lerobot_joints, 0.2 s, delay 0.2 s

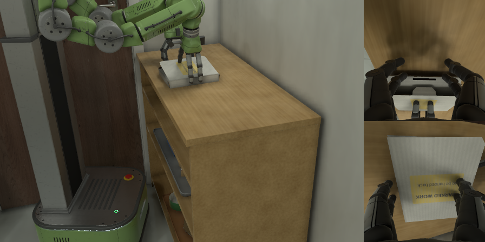R joints -22 -6 63 52 142 138 43, 468 28 45, -8 23 -97, -36 90 24, 126, tips 18 -74 147, 18 74 147, -18 74 147, -18 -73 147. L joints 4 -41 75 77 138 137 -31, 408 182 35, 6 -15 -99, 93 37 0, 82, tips 19 49 147, 18 -49 147, -18 -47 147, -18 48 146. Torso joints 649. Base. Camera 591 -1445 545, -10 89 -44, 99 9 -5
{"right_j1.pos": -22.3, "right_j2.pos": -6.4, "right_j3.pos": 62.8, "right_j4.pos": 52.5, "right_j5.pos": 142.4, "right_j6.pos": 137.8, "right_j7.pos": 43.2, "right_grip.pos": 100, "right_thumb_x.pos": 17.9, "right_thumb_y.pos": -73.9, "right_thumb_z.pos": 147.1, "right_index_x.pos": 18.4, "right_index_y.pos": 74.4, "right_index_z.pos": 146.9, "right_middle_x.pos": -18.4, "right_middle_y.pos": 74.3, "right_middle_z.pos": 146.7, "right_ring_x.pos": -18.4, "right_ring_y.pos": -73.5, "right_ring_z.pos": 147.0, "left_j1.pos": 4.2, "left_j2.pos": -41.3, "left_j3.pos": 75.4, "left_j4.pos": 76.6, "left_j5.pos": 137.7, "left_j6.pos": 136.9, "left_j7.pos": -31.2, "left_grip.pos": 65, "left_thumb_x.pos": 18.5, "left_thumb_y.pos": 48.9, "left_thumb_z.pos": 146.5, "left_index_x.pos": 18.4, "left_index_y.pos": -48.8, "left_index_z.pos": 146.6, "left_middle_x.pos": -18.4, "left_middle_y.pos": -46.6, "left_middle_z.pos": 147.2, "left_ring_x.pos": -18.4, "left_ring_y.pos": 48.2, "left_ring_z.pos": 146.4, "t1.pos": 649.4, "forward.pos": 0.0, "left.pos": 0.0, "turn_left.pos": 0.0}

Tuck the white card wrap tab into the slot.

{"right_j1.pos": -22.8, "right_j2.pos": -6.3, "right_j3.pos": 62.6, "right_j4.pos": 52.4, "right_j5.pos": 141.9, "right_j6.pos": 137.4, "right_j7.pos": 43.6, "right_grip.pos": 100, "right_thumb_x.pos": 18.0, "right_thumb_y.pos": -73.1, "right_thumb_z.pos": 146.4, "right_index_x.pos": 18.4, "right_index_y.pos": 74.0, "right_index_z.pos": 147.1, "right_middle_x.pos": -18.4, "right_middle_y.pos": 73.5, "right_middle_z.pos": 146.3, "right_ring_x.pos": -18.4, "right_ring_y.pos": -73.7, "right_ring_z.pos": 146.9, "left_j1.pos": 1.7, "left_j2.pos": -39.0, "left_j3.pos": 72.0, "left_j4.pos": 76.2, "left_j5.pos": 138.9, "left_j6.pos": 134.4, "left_j7.pos": -27.4, "left_grip.pos": 65, "left_thumb_x.pos": 18.5, "left_thumb_y.pos": 48.5, "left_thumb_z.pos": 146.5, "left_index_x.pos": 18.4, "left_index_y.pos": -49.1, "left_index_z.pos": 146.6, "left_middle_x.pos": -18.4, "left_middle_y.pos": -48.4, "left_middle_z.pos": 146.4, "left_ring_x.pos": -18.4, "left_ring_y.pos": 48.6, "left_ring_z.pos": 146.2, "t1.pos": 649.4, "forward.pos": 0.0, "left.pos": -0.1, "turn_left.pos": 0.0}
